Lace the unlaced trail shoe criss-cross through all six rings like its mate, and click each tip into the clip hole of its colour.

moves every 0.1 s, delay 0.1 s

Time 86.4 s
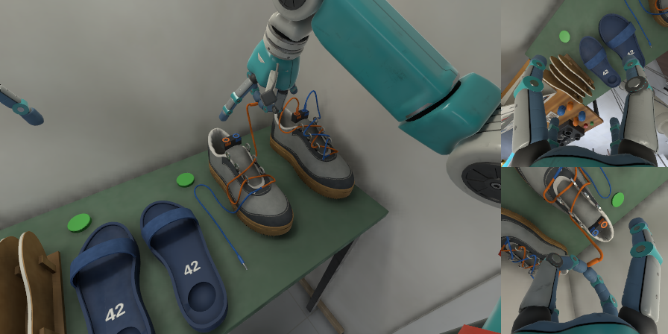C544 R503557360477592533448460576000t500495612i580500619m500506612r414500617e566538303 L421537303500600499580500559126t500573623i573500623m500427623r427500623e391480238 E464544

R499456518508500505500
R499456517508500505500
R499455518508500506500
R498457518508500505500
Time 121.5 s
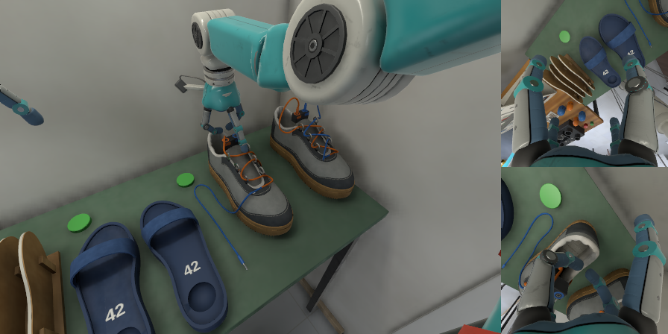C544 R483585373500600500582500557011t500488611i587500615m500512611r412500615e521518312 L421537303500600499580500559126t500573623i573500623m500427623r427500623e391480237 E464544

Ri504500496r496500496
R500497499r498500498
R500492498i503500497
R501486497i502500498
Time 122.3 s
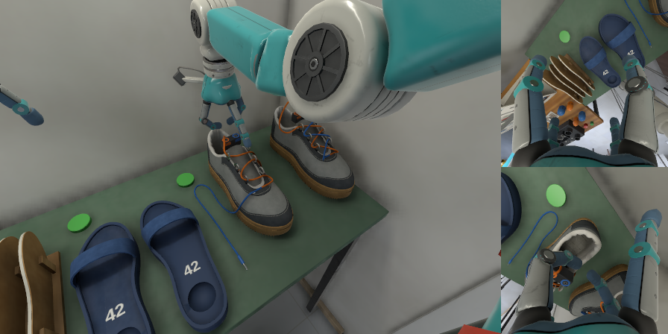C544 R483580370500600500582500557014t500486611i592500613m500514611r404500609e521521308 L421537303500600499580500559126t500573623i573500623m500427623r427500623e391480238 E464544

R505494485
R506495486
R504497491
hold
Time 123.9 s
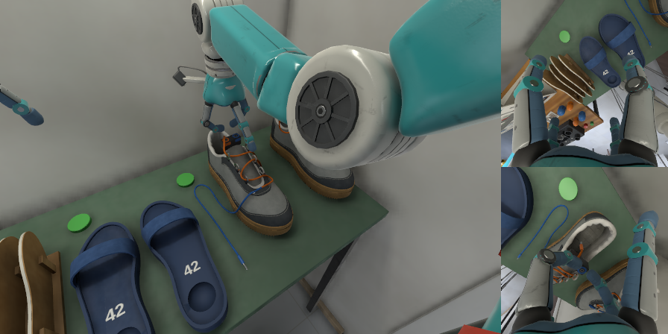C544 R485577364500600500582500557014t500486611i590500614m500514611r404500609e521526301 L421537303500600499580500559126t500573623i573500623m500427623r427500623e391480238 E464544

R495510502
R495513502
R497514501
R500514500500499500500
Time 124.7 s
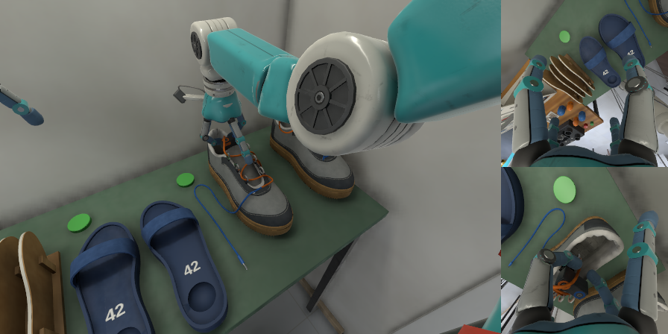C544 R483587365500600500581500558014t500486611i590500614m500514611r404500609e522525304 L421537303500600499580500559126t500573623i573500623m500427623r427500623e391480238 E464544

R504503496
R502500496
hold
hold
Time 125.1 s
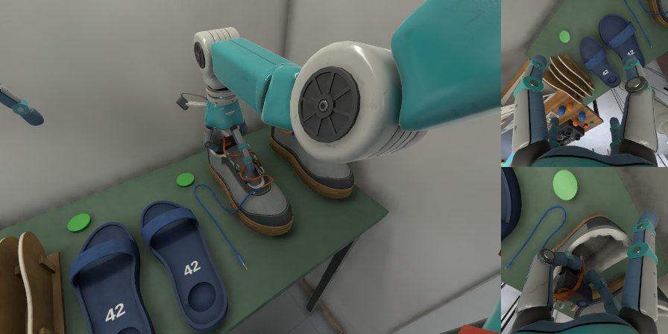C544 R484590363500600500581500558014t500486611i590500614m500514611r404500609e522526302 L421537303500600499580500559126t500573623i573500623m500427623r427500623e391480238 E464544

R501498500t500504500i506500495m500496500
Rt500505500m500495500
Ri506500495m500495500
Rt500505500m500495500
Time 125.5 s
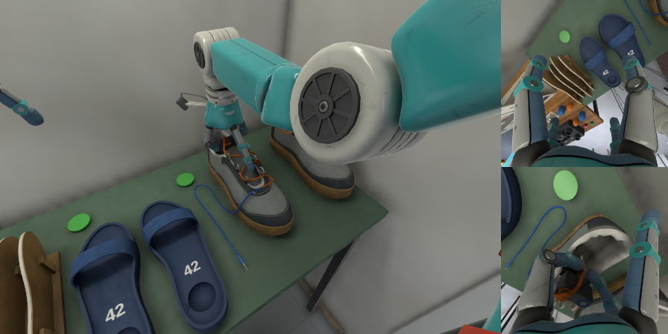C544 R484590363500600500581500558009t500489611i593500612m500511611r404500609e522526302 L421537303500600499580500559126t500573623i573500623m500427623r427500623e391480238 E464544

Rt500505500m500495500
Rt500503500m500497500
Rt500504496i499500500m500492494r501500501
Rt500509492i497500503m500484487r504500503
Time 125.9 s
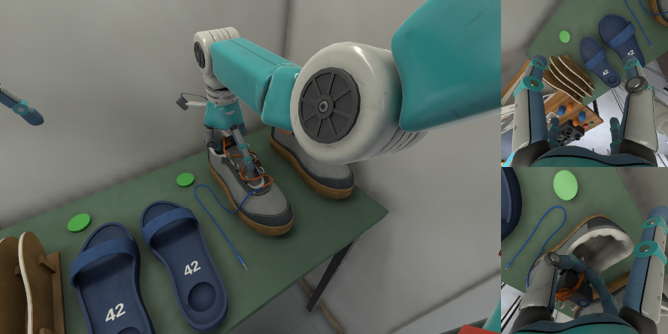C544 R484590363500600500581500558002t500493612i596500609m500508613r404500609e522526302 L421537303500600499580500559126t500573623i573500623m500427623r427500623e391480238 E464544

Rt500513489i495500504m500480482r505500504
R500496500i495500504r505500504
R500494500t500509493i495500504m500485489r505500504
R500493500t500507495i495500504m500488492r505500504
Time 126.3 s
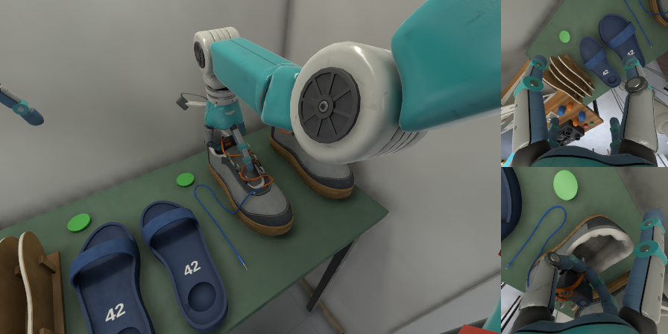C544 R484589363500600500581500558001t500493611i592500612m500508612r408500612e522526302 L421537303500600499580500559126t500573623i573500623m500427623r427500623e391480238 E464544

R500492500i494500504r506500504
R500485500i494500504r506500504
R500478499i494500504r506500504
R501474498i494500503r506500503
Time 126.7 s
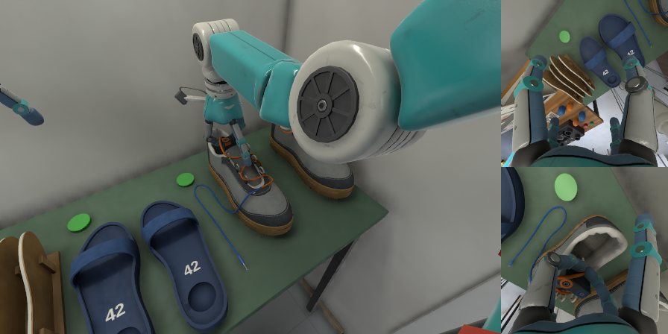C544 R484586364500600500581500558001t500493612i586500617m500507612r415500617e522526302 L421537303500600499580500559126t500573623i573500623m500427623r427500623e391480238 E464544

R502473497r506500503
R502472495
R502472494i496500502r505500502
R497470494504498503500
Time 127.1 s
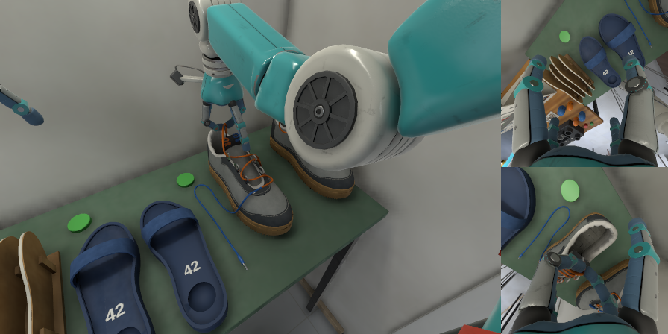C544 R485575363500600500581500558001t500493612i579500620m500507612r421500620e521526300 L421537303500600499580500559126t500573623i573500623m500427623r427500623e391480238 E464544

R490468494509497506500e503508488
R486466492513496507500e509511490
R485463491514496508500e511510493
R483461491514495508500e506507492
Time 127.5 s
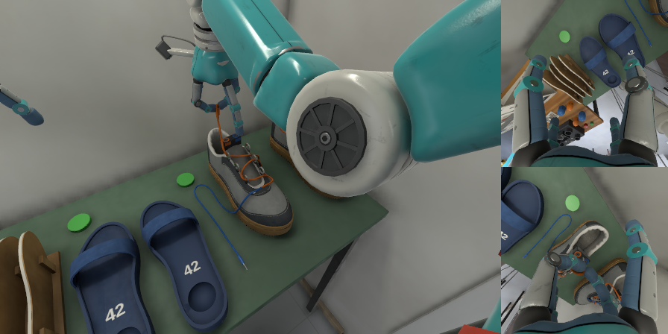C544 R481561361493599512579498561001t500493612i576500622m500507612r425500622e522529296 L421537303500600499580500559126t500573623i573500623m500427623r427500623e391480238 E464544

R483461492514495508500e504505495
R483462492513495508500e505504498
R485463492513496508500e503503497
R486466493512496508500e500501496
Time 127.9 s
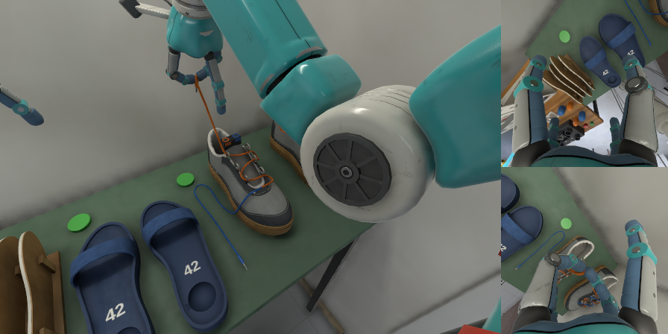C544 R473545358479593531575495566001t500493612i576500622m500507612r425500622e525531294 L421537303500600499580500559126t500573623i573500623m500427623r427500623e391480238 E464544

R487470493511496507500e503501500
R490476494509497505500e506501506
R493482496507498503500e505501506
R497490498503499502500
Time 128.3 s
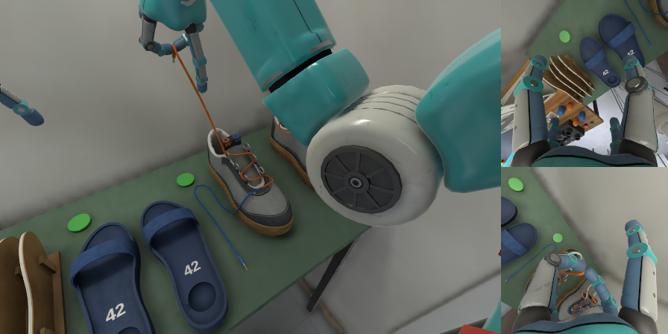C544 R467532356469584544572491569001t500493612i576500622m500507612r425500622e526532294 L421537303500600499580500559126t500573623i573500623m500427623r427500623e391480238 E464544

R500496499501500501500
hold
hold
hold
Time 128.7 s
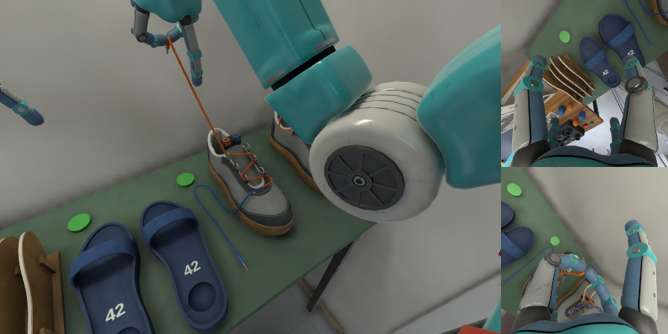C544 R466530356467582547572490569001t500493612i576500622m500507612r425500622e526532295 L421537303500600499580500559126t500573623i573500623m500427623r427500623e391480238 E464544

hold
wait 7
R502511496495499496500
R505524493490498492500
R508532493487498490500
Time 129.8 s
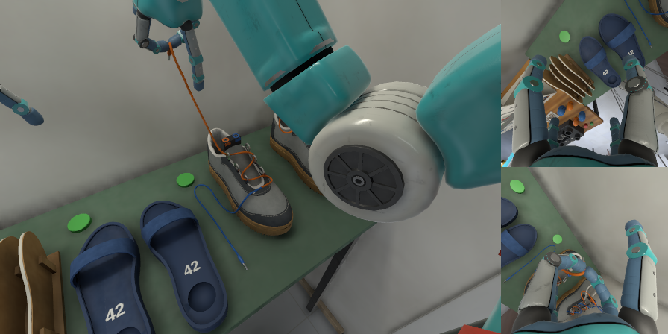C544 R466533355470585542571490570001t500493612i576500622m500507612r425500622e526532295 L421537303500600499580500559126t500573623i573500623m500427623r427500623e391480238 E464544

R510535495485498489500
R512537498485497488500
R514536501485497488500
R516535504485498488500
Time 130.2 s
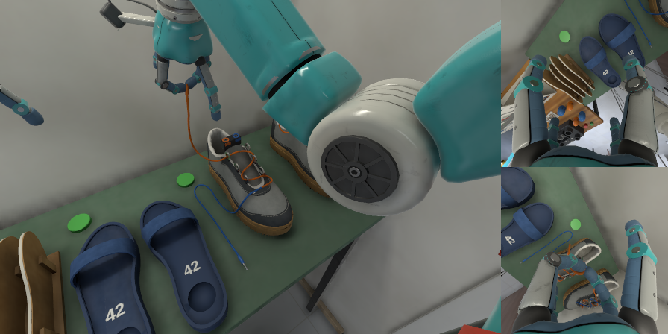C544 R471550353484596522567494574001t500493612i576500622m500507612r425500622e526531296 L421537303500600499580500559126t500573623i573500623m500427623r427500623e391480238 E464544

R518535507485498489500
R519532509489498491500
R519529510493498494500
R518523510496499497500
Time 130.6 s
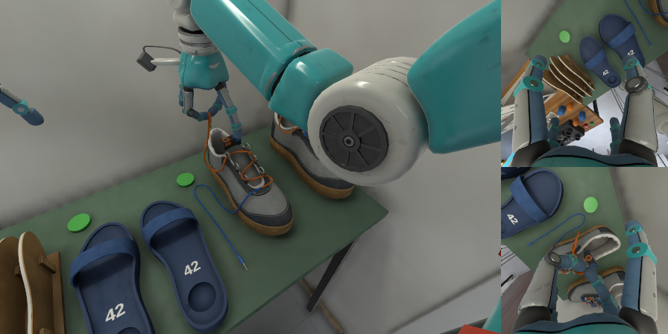C544 R479565355499600502564499577001t500493612i576500622m500507612r425500622e527529302 L421537303500600499580500559126t500573623i573500623m500427623r427500623e391480237 E464544

R514515509
R508507505
hold
hold
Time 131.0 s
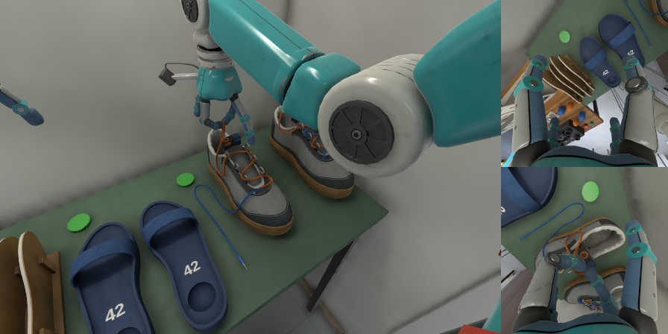C544 R484571359500600500563500577001t500493612i576500622m500507612r425500622e530529304 L421537303500600499580500559126t500573623i573500623m500427623r427500623e391480237 E464544

hold
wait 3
R502503500502501500500
R502506500503501500500
R502506500
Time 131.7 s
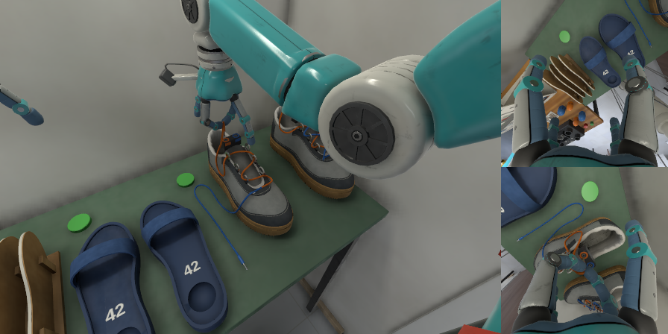C544 R484572359500600501564499577001t500493612i576500622m500507612r425500622e530530304 L421537303500600499580500559126t500573623i573500623m500427623r427500623e391480238 E464544

R501504500
R501504500
R500504499
hold
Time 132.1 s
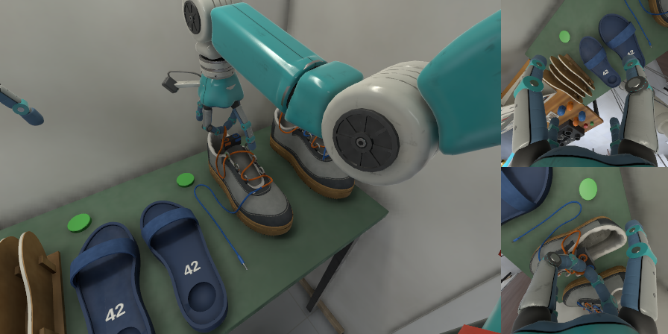C544 R485575359500600503564498577001t500493612i576500622m500507612r425500622e531530303 L421537303500600499580500559126t500573623i573500623m500427623r427500623e391480238 E464544

hold
hold
hold
hold
hold
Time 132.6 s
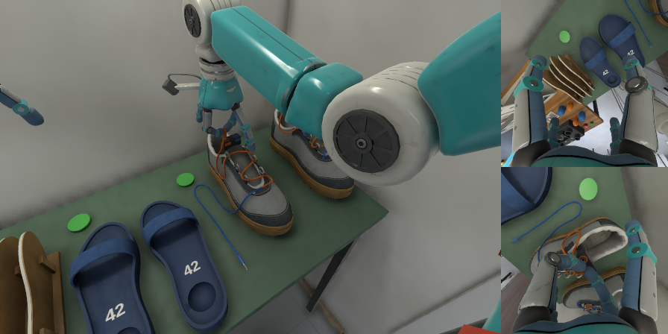C544 R484575359500600503564498577001t500493612i576500622m500507612r425500622e531530303 L421537303500600499580500559126t500573623i573500623m500427623r427500623e391480238 E464544

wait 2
Ri499500500m500488491
Rt500505495i502500499m500491492r497500499
Rt500499497i511500494m500498496r490500495
Rt500494499i519500488m500505498r485500491
Rt500493500m500507500r486500491
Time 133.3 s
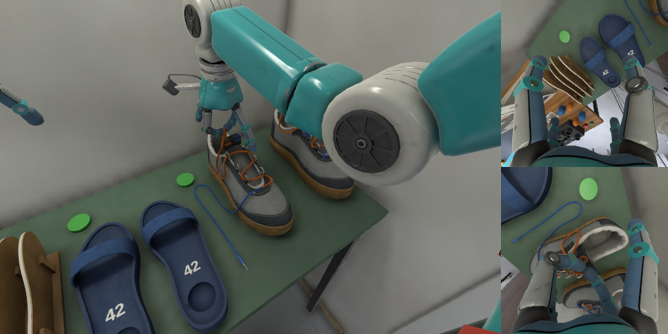C544 R484576359500600503564498577002t500492611i582500619m500507611r419500619e531530303 L421537303500600499580500559126t500573623i573500623m500427623r427500623e391480238 E464544

Rt500494501i511500492m500508501r489500493
Rm500504501r493500495
Rt500499500r495500496
Ri501500499
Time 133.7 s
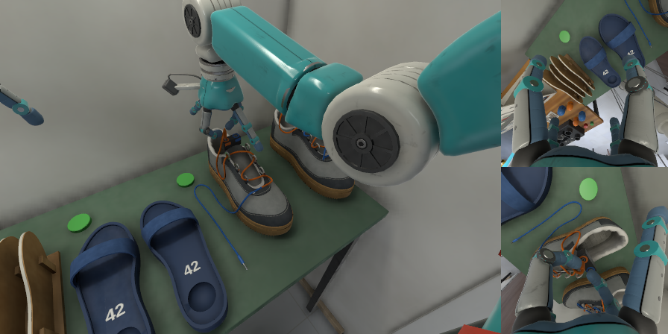C544 R484575359500600503564498577015t500485611i596500609m500514611r406500610e531530303 L421537303500600499580500559126t500573623i573500623m500427623r427500623e391480238 E464544

R501500499r497500497
R502501499499500500500
R503503498498500500500
R503503498498500500500
Rr497500497
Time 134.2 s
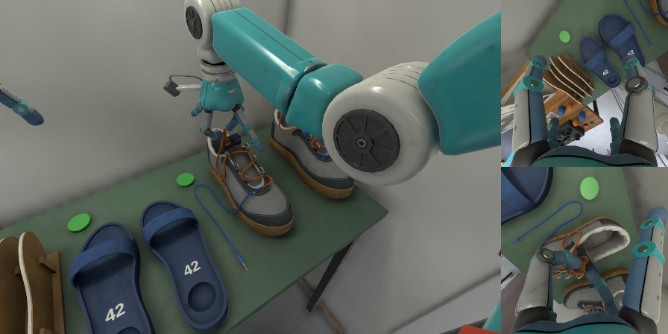C544 R485576359500600501564499577015t500485611i595500610m500514611r406500610e531530303 L421537303500600499580500559126t500573623i573500623m500427623r427500623e391480238 E464544

hold
R501499499
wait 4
R500498499
Rt500504500m500496500r498500498
Rt500505500m500495500
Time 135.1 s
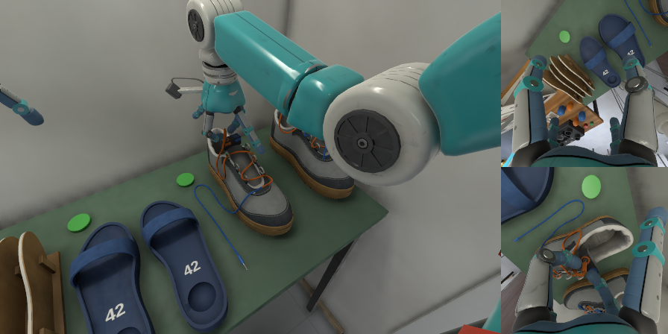C544 R485577358500600500564500577015t500485611i595500610m500514611r406500610e531531303 L421537303500600499580500559126t500573623i573500623m500427623r427500623e391480238 E464544

R500498499t500505500m500495500
Rt500505500m500495500
Rt500505500m500495500
Rt500501500m500497500
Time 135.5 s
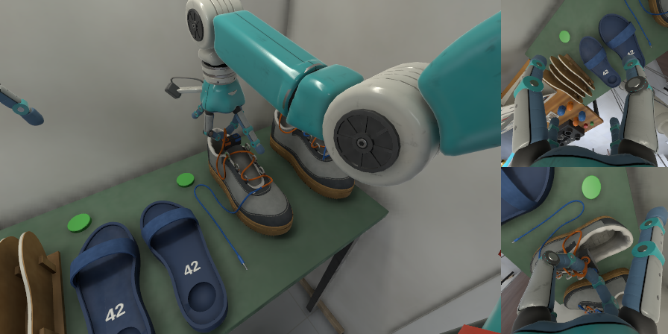C544 R485577358500600500564500577004t500491611i595500610m500509612r406500611e531531303 L421537303500600499580500559126t500573623i573500623m500427623r427500623e391480238 E464544

Rt500507495i500500499m500489492r499500499
Rt500514488i498500502m500479481r501500501
Rt500518483i495500504m500475473r504500503
Ri494500504r505500504
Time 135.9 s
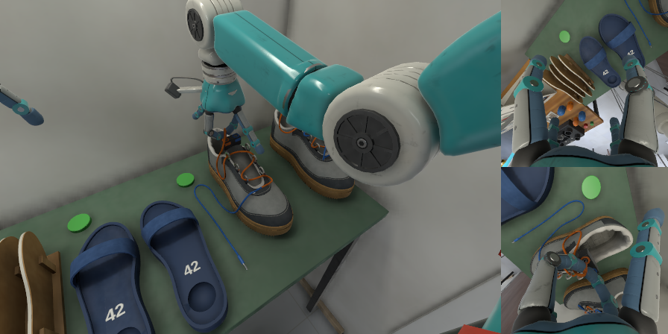C544 R485577358500600500564500577001t500493611i593500612m500507611r408500612e531531303 L421537303500600499580500559126t500573623i573500623m500427623r427500623e391480238 E464544

Ri494500504r505500504
Ri494500504r506500504
Ri494500504r504500503
R501499499
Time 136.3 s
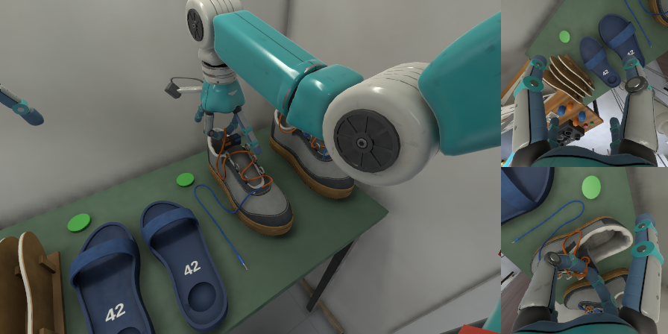C544 R485577358500600500564500577001t500493611i586500617m500508611r414500617e531531303 L421537303500600499580500559126t500573623i573500623m500427623r427500623e391480238 E464544

R501501499i494500503r502500501
R501503499
R501505499
R501506499i496500502r502500501
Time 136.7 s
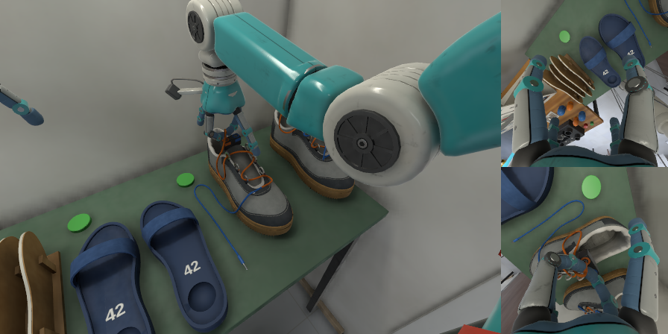C544 R485578358500600500564500577001t500493611i579500620m500508611r417500618e531531303 L421537303500600499580500559126t500573623i573500623m500427623r427500623e391480238 E464544

R501507499r503500502
R501507499
R501507499
R501509499499500500500
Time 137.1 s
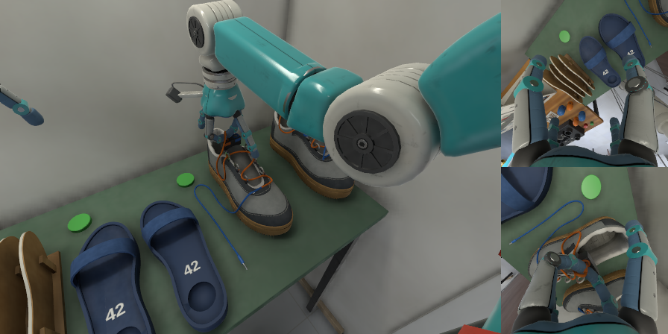C544 R485579359500600501564499577001t500493611i576500622m500508611r419500620e531531303 L421537303500600500580500559126t500573623i573500623m500427623r427500623e391480238 E464544

R501510499
hold
Rt500517485m500474475r499500499
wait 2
R502506499r502500501
R502503499
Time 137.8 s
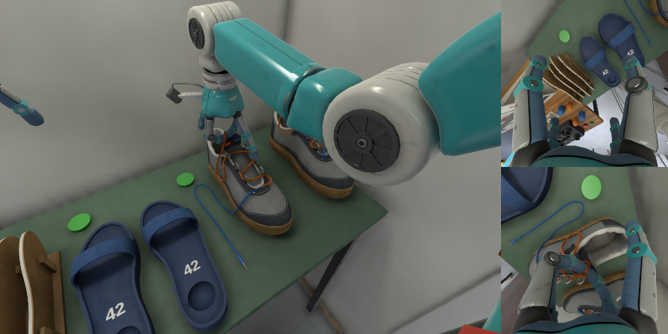C544 R485580359500600501564500577002t500493610i576500622m500508610r419500620e531531303 L421537303500600500580500559126t500573623i573500623m500427623r427500623e390480238 E464544

R501501499
R501498499
hold
Rr501500500
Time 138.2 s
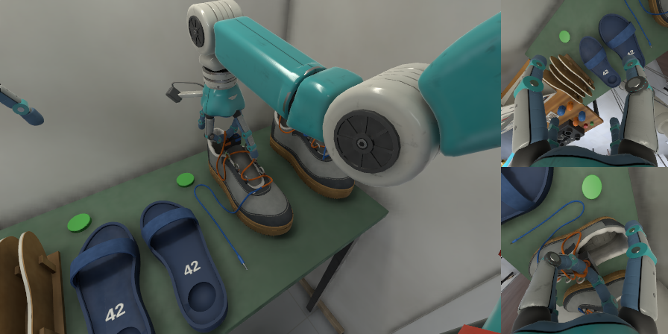C544 R485579358500600500564500577001t500493611i576500622m500508611r421500621e531531303 L421537303500600499580500559126t500573623i573500623m500427623r427500623e391480238 E464544

Rt500512489i505500497m500481482r496500498
Rt500501496i512500493m500494494r489500493
Rt500494500i515500491m500505499r485500490
Rt500493500i514500490m500507500r487500491
Rt500493501i511500492m500508501r491500493
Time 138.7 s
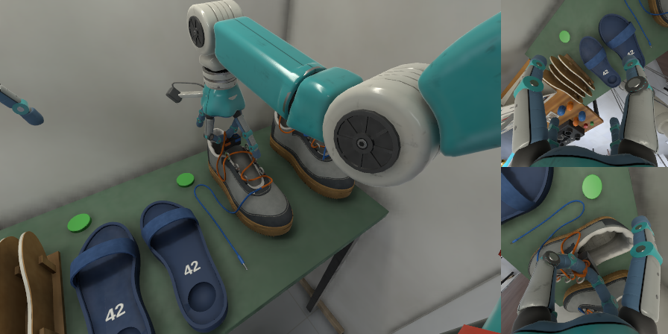C544 R485579358500600500564500577003t500491610i585500617m500508610r413500616e531531303 L421537303500600499580500559126t500573623i573500623m500427623r427500623e391480238 E464544

R501498499t500496501m500505501
Rt500499500m500502500
R501497499
R500489499t500501500
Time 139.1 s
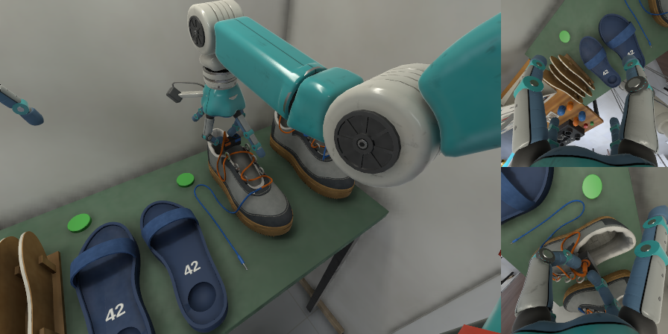C544 R485579358500600500564500577017t500485611i596500608m500515611r404500609e531531303 L421537303500600499580500559126t500573623i573500623m500427623r427500623e391480238 E464544

R500480499e502499504
R500473500
R501473500
R501482499
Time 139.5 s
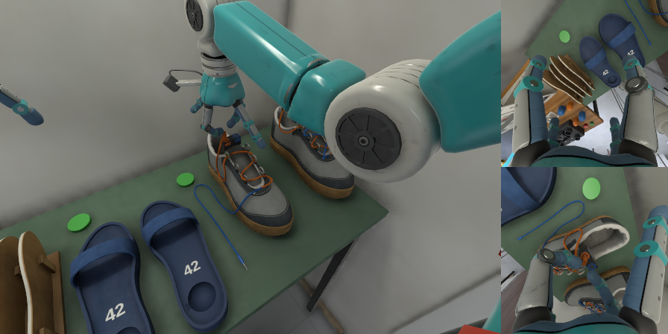C544 R485572358500600500564500577016t500486611i596500608m500515611r404500609e531530304 L421537303500600499580500559126t500573623i573500623m500427623r427500623e391480238 E464544

hold
hold
hold
hold
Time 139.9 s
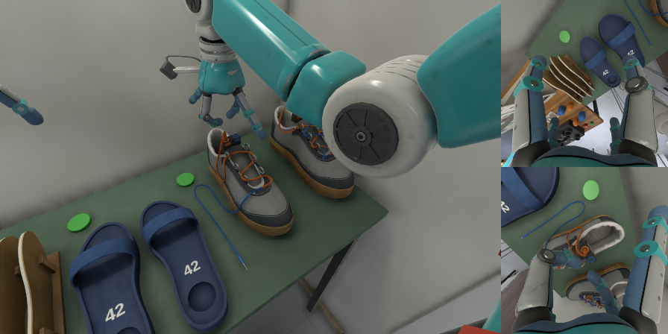C544 R485568358500600500564500577016t500486611i596500608m500515611r404500609e531530304 L421537303500600499580500559126t500573623i573500623m500427623r427500623e391480238 E464544

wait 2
R501499499
R503503495501501500500
R506510486502503499500e509509490
R509517476502506498500e515515483
R511522467502507497500e520519477
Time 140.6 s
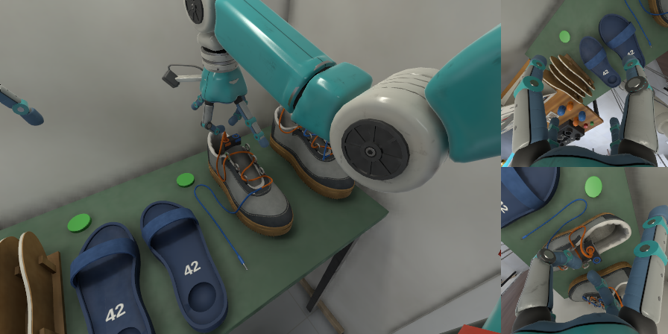C544 R487572355501600502567498575016t500486611i596500608m500515611r404500609e533532302 L421537303500600499580500559126t500573623i573500623m500427623r427500623e391480237 E464544

R512525457502508498500e524522470
R513525447502509499500e528522464
R512524440500509500500e529519460
R510520438499509502500e528515460
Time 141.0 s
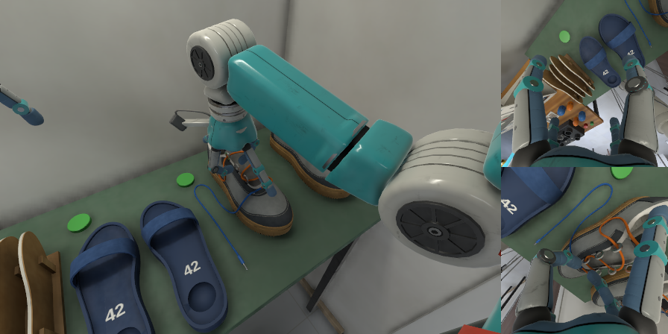C544 R492582335504600504575494565016t500486611i596500608m500515611r404500609e543541290 L421537303500600499580500559126t500573623i573500623m500427623r427500623e391480238 E464544

R508514441498508503500e525511463
R507509447497507502500e521508468
R505505457497505502500e516505475
R503502472498503502500e511502483
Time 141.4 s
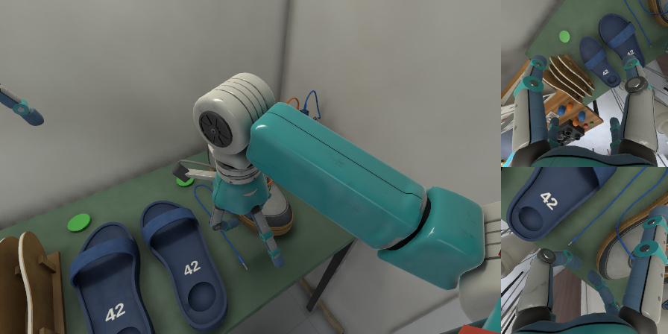C544 R495588311501600501582498557016t500486611i596500608m500515611r404500609e554546274 L421537303500600499580500559126t500573623i573500623m500427623r427500623e391480238 E464544

R502500487
hold
R500499500
hold
